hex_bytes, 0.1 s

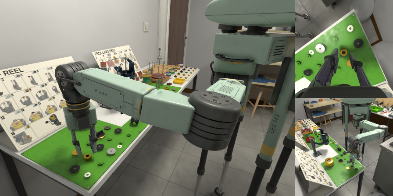R -200 381 452, 0 100 0, -86 0 -52, 32. Base. Camera 431, 0 41 91, 100 -1 0

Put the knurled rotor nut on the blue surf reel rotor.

7FC7F785E800800800BB1800800800
